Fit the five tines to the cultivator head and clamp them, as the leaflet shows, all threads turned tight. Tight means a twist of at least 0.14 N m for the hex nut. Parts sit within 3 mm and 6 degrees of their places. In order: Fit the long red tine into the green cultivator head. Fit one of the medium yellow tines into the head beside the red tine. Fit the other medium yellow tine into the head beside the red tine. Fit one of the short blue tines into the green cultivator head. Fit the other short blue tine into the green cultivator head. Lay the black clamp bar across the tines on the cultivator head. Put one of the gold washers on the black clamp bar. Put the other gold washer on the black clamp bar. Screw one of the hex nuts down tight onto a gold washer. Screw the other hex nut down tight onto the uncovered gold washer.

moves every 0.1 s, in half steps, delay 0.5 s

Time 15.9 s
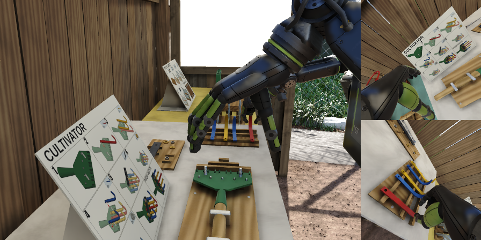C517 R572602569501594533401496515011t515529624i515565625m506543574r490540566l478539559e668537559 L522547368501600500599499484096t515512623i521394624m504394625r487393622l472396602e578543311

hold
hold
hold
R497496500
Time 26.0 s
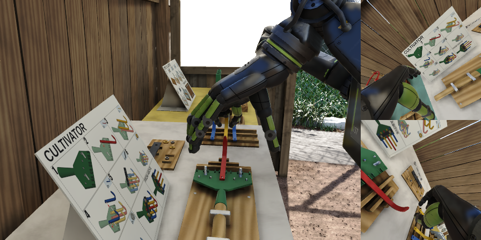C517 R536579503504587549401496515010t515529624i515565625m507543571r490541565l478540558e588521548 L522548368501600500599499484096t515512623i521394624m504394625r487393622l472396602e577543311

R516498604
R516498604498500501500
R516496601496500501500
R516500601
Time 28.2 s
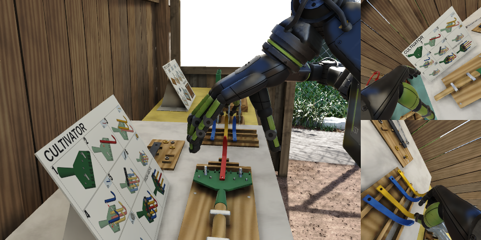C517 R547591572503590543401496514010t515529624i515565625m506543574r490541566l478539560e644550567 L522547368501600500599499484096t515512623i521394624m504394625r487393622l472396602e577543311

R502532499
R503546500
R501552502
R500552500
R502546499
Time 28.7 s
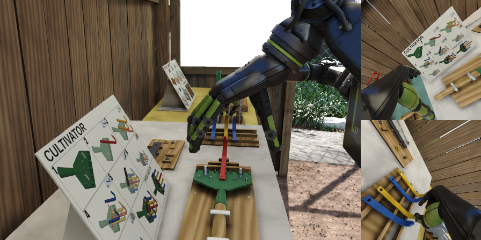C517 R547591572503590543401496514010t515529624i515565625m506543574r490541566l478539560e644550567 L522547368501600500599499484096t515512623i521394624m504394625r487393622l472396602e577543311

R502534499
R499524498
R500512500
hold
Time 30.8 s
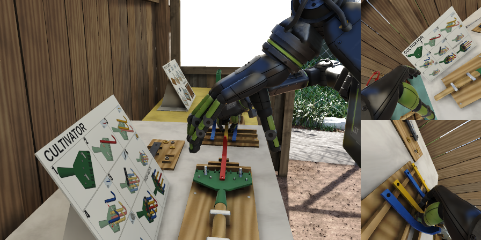C517 R547609572503590543401496514002t515533624i516558625m506544572r490540564l479539558e643551568 L522547368501600500599499484096t515512623i521394624m504394625r487393622l472396602e577543311

R500496500t501514496i502486495m500500497r500501497l500501498
R500486497t503522492i504478491m500500497l500501498
R500472497t503523491i504477490m500500497r500501498
R499452493t503524491m500501498r500501498l500501498
R499432490t503524490m500501498
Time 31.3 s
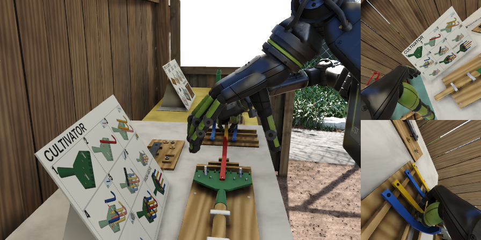C517 R547609572503590543401496514002t515534624i516558625m506544568r490540560l479540554e643551568 L522547368501600500599499484096t515512623i521394624m504394625r487393622l472396602e577543311

R499414483i504477490r499501499l500501499
R495406473
R490414451
R484428430498500501500
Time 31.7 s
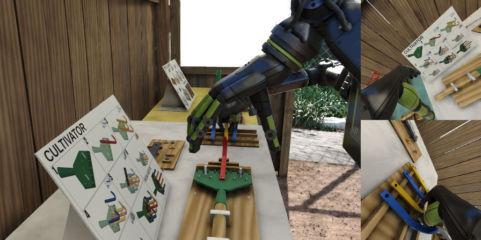C517 R547605572503590543401496514001t515534624i516557625m506544564r490541557l478541552e643551567 L522547368501600500599499484096t515512623i521394624m504394625r487393622l472396602e577543311

R480454413497500500500t504522491i502475488r500501499e442460499
R478478404496502498500e433454498
R477490400497502500500e427452493
R477496400496500501500
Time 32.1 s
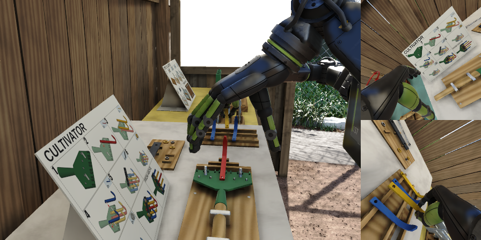C517 R546587567503590543401496514001t515535623i518558626m507545563r490542556l478542551e640548568 L522547368501600500599499485096t515512623i521394624m504394625r487393622l472396602e577543311

R475496398494500499500t506522491
R475498398494500499500
R477498397494500499500e410458463
R478498399494502499500e409458453
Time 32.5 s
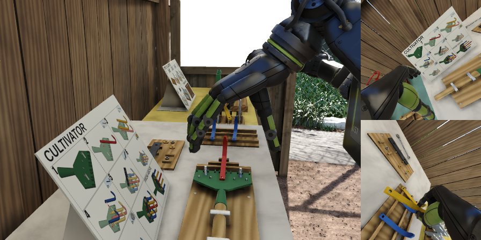C517 R542579548503591541401496515001t514536623i518558626m506545563r490543556l478542551e626539567 L522547368501600500599499484096t515512623i521394624m504394625r487393622l472396602e577543311

R477496400496502501500e410462445
R477498400496500501500e413468439
R478498401496500501500
R478500401496500501500
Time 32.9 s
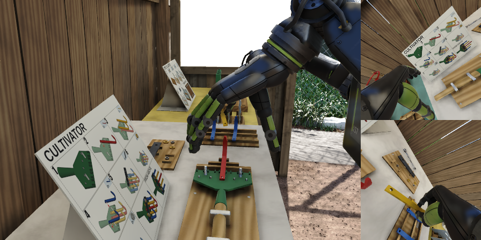C517 R537579529502592539401496515001t515535623i518558626m506545563r490543556l478542551e612532563 L522547368501600500599499485096t515512623i521394624m504394625r487393622l472396602e577543311

R479514403
R480530413497500500500
R486550436t506523491e446516441
R492562460e460524458
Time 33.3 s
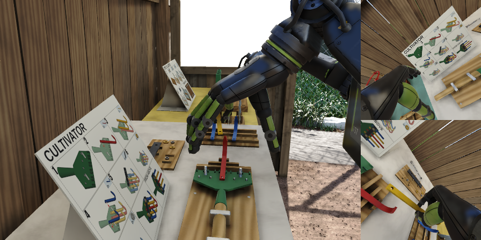C517 R530579504503594535401497516001t515535623i518558626m506545563r490543556l478542551e588523548 L522548368501600500599499485096t515512623i521394624m504394625r487393622l472396602e577543311

R499556483e475528479
R500540497e487522490
R501520502
hold
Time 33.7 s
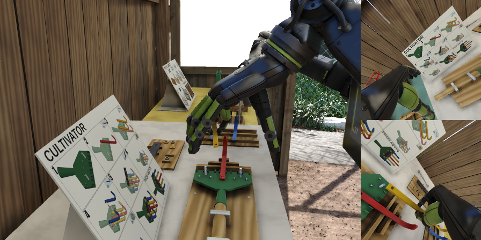C517 R525584483503594533401497516001t515535623i518558626m506545563r490543556l478542551e573524533 L522548368501600500599499485096t515512623i521394624m504394625r487393622l472396602e577543311

hold
hold
hold
R504498505t502523491
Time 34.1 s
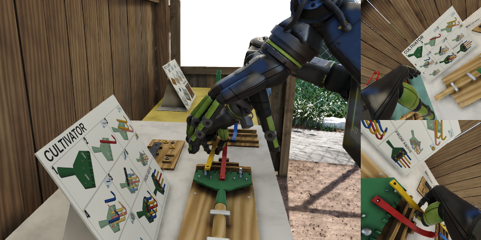C517 R524596479503594533401497516001t518535624i518558626m506545563r490543556l478542551e569528530 L522548368501600500599499484096t515512623i521394624m504394625r487393622l472396602e577543311

hold
hold
hold
R503508500511492501500
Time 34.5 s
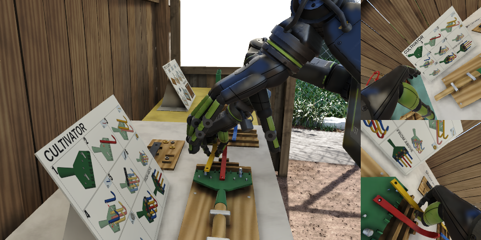C517 R524596479503594533401497516001t518535624i518558626m507545563r490543556l478542551e569528531 L522548368501600500599499484096t515512623i521394624m504394625r487393622l472396602e577543311

R503516497520486502500
R502518499514490501500
R500514503506498501500
R502510506
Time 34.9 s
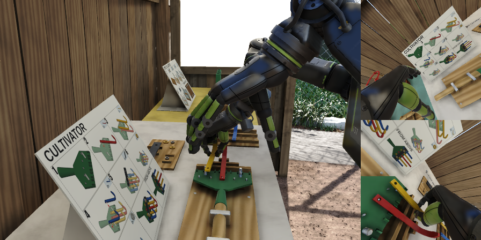C517 R524596480503594533401497516002t518535624i518558625m507545563r490543556l478542551e569528531 L522548368501600500599499485096t515512623i521394624m504394625r487393622l472396602e577543311

R504508505500500500500t501523491
R503504500
R502504496503500500500
R502502499506500501500
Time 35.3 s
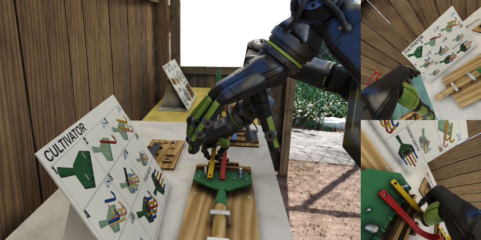C517 R524599480500590543401495509002t518535624i518558625m507545563r490543556l478542551e567530528 L522548368501600500599499485096t515512623i521394624m504394625r487393622l472396602e577543311

R501500502506500501500
R501498502
R501498502502500499500
hold
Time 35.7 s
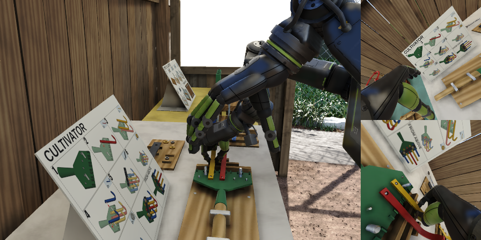C517 R524601480500590544401495510002t517535624i518558625m507545563r490543556l478542551e566531527 L522548368501600500599499484096t515512623i521394624m504394625r487393622l472396602e577543311

hold
R504496502t502518493i502481492
Rt500506498i500493498
Rt500499500i500501500
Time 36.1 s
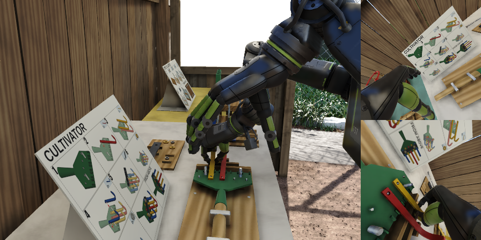C517 R524602480500589546401495509002t517535624i518558625m507545563r490543556l478542551e565531526 L522548368501600500599499485096t515512623i521394624m504394625r487393622l472396602e577543311

R501492502t500497500i500503500
R500476497t500495500i500505500
R501458492
R501436492t499497500i499504500m500499505r500498504l500498504e510462497
R500422503i499502499m500499506r500499504l500499503e519456507
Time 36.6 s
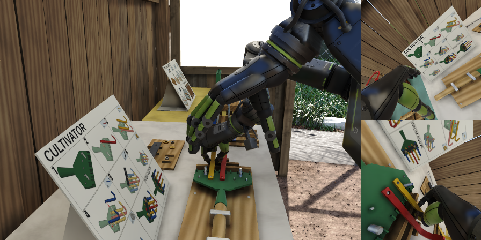C517 R524602480500589546401496509003t517534624i517558626m507545563r490543556l478542551e565531526 L522548368501600500599499485096t515512623i521394624m504394625r487393622l472396602e577543311

R498422533i498501499m500500506r500498507l501498506e535460533
R500434565t499500500i499500500m500501504l501500503e550472557
R500460591m500501503r500500504l500500503e559490574
R501484601498502501500m500500502r500500502l500500502e561506577
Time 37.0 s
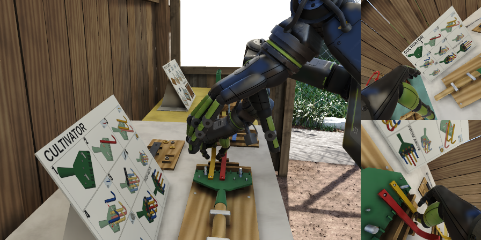C517 R524597479500589546401495509009t517530624i517563626m506545563r490543556l478542551e566528525 L522548368501600500599499484096t515512623i521394624m504394625r487393622l472396602e577543311

R499496605i499500500m500500502r500500502e564514574
R499498605r500500502e569520570
R499498605497502500500m500500502r500500502l501500501e572522565
R500498607
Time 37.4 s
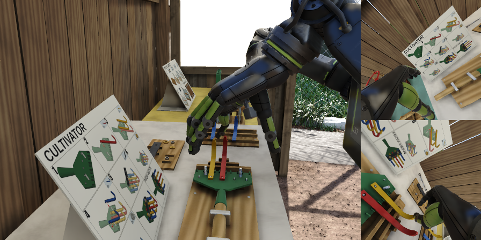C517 R524580488500589546401495509011t516529624i516565625m507545570r490540563l478540557e577520536 L522548368501600500599499484096t515512623i521394624m504394625r487393622l472396602e577543311

R502496605
R502498605498502501500m500499501l500499501
R499498605
R499498605e560522528
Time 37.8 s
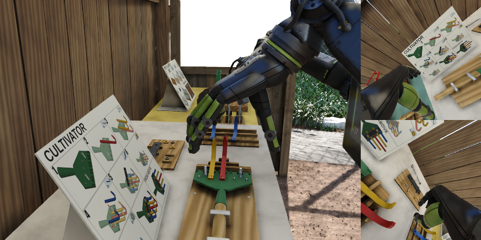C517 R523579511501589545401496510011t516529624i515565625m507545572r490541565l478540558e591524551 L522548368501600500599499484096t515512623i521394624m504394625r487393622l472396602e577543311

R499496605500502500500m499500501
R500496604
R500502604498502501500
R499508602
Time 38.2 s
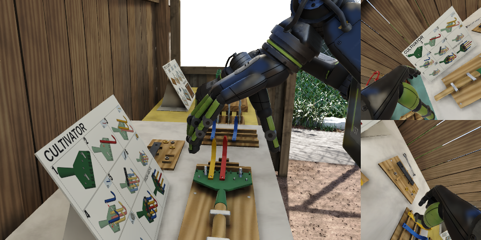C517 R523579534501590543401496512011t516529624i515565625m507544573r490541566l479539559e606531561 L522548368501600500599499484096t515512623i521394624m504394625r487393622l472396602e577543311

R500522591
R500538575e518516506
R501548546e507508502
R501544520
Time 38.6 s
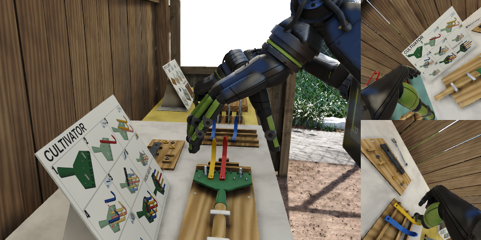C517 R523579554502590543401496513010t516529624i515565625m506544574r490541566l478539560e614534564 L522547368501600500599499484096t515512623i521394624m504394625r487393622l472396602e577543311

R501524504
hold
hold
R502498499
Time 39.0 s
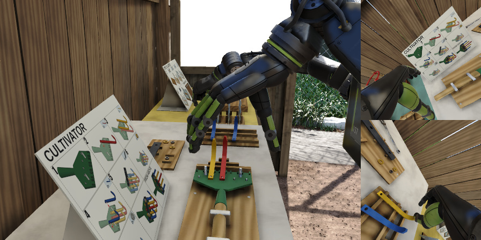C517 R523586575503590543401496514010t516529624i515565625m506544574r490541566l478539560e620539566 L522547368501600500599499484096t515512623i521394624m504394625r487393622l472396602e577543311

hold
hold
R500498497
hold
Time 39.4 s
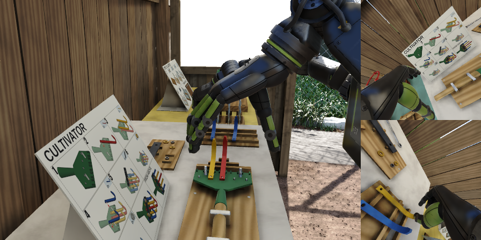C517 R523591576502590543401496513010t516529624i515565625m506544574r490541566l478539560e620540566 L522547368501600500599499484096t515512623i521394624m504394625r487393622l472396602e577543311

R502498496
hold
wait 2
R501514502
R501532502500502500500
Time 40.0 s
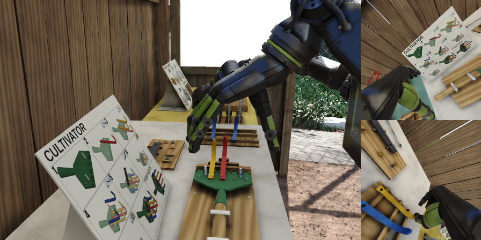C517 R522591576502590543401496513010t516529624i515565625m506544574r490541566l478539560e620540566 L522547368501600500599499484096t515512623i521394624m504394625r487393622l472396602e577543311

R501546502
R500550500
R502550499
R502544499
R503534500i501500500
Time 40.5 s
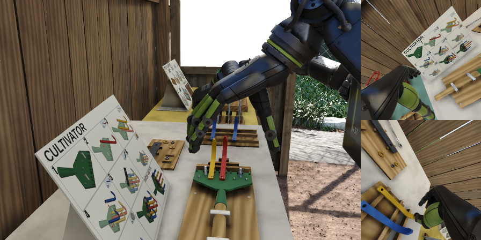C517 R523592576502590543401496513010t516529624i515565625m506544574r490541566l478539560e620540566 L522547368501600500599499484096t515512623i521394624m504394625r487393622l472396602e577543311

R502524499
R502510499
Ri499500500
hold
